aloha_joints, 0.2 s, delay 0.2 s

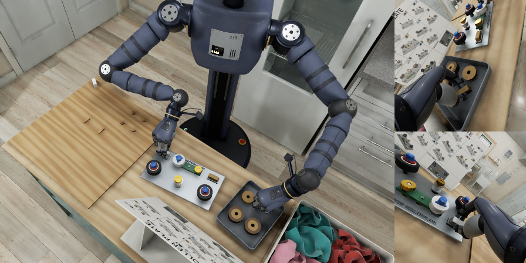R joints 46 43 -83 127 -3 -94 93, 470 -147 41, 29 -5 -96, 93 -21 29, 11, tips 15 33 124, 23 59 125, 6 59 126, -10 43 56, -22 42 51. L joints 59 50 -67 75 100 -57 -52, 589 263 30, 0 0 -100, -43 90 0, 11, tips 16 -33 124, 24 -58 125, 6 -58 125, -10 -43 56, -22 -42 51. Torso joints 711. Base. Camera 1061 75 1075, -57 -9 -82, -23 97 5
[1.022, 0.870, -1.177, 1.316, 1.747, -0.996, -0.905, 0.11, 0.016, -0.033, 0.124, 0.024, -0.058, 0.125, 0.006, -0.058, 0.125, -0.010, -0.043, 0.056, -0.022, -0.042, 0.051, 0.811, 0.752, -1.447, 2.225, -0.049, -1.632, 1.627, 0.11, 0.015, 0.033, 0.124, 0.023, 0.059, 0.125, 0.006, 0.059, 0.126, -0.010, 0.043, 0.056, -0.022, 0.042, 0.051, 0.711, 0.000, 0.000, 0.000]

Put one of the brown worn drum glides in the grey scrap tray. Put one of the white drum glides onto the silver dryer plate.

[1.022, 0.871, -1.178, 1.317, 1.746, -0.996, -0.904, 0.00, 0.017, -0.050, 0.119, 0.023, -0.050, 0.122, 0.006, -0.050, 0.122, -0.010, -0.042, 0.056, -0.022, -0.042, 0.051, 0.871, 0.748, -1.372, 2.180, 0.229, -1.613, 1.554, 0.00, 0.017, 0.050, 0.119, 0.022, 0.050, 0.122, 0.006, 0.051, 0.122, -0.011, 0.043, 0.056, -0.021, 0.041, 0.051, 0.710, 0.000, 0.000, 0.000]
